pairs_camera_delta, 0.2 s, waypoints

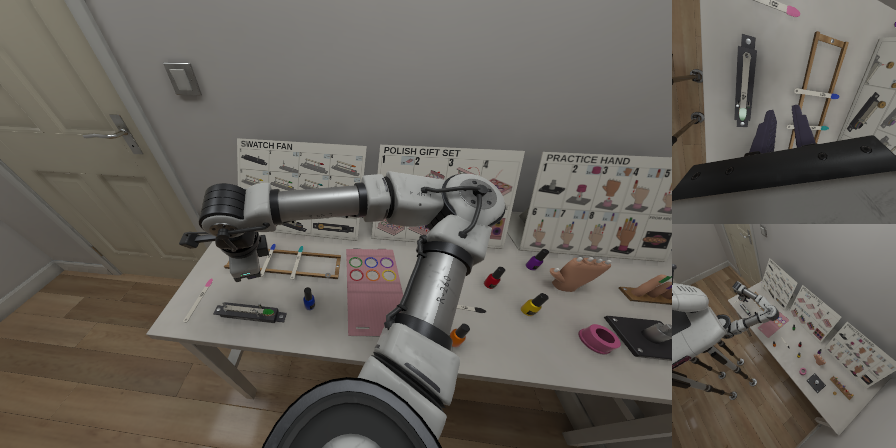R -195 102 520, -15 54 83, -30 -82 49, 23. Base. Camera 545, 0 -74 -67

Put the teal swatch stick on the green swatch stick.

position x=+10 y=-13 z=+15 rotation rx=+6.0 ry=-7.6 rz=-9.5 grip=+3 | base forward=+0 left=+0 turn_left=+0.0
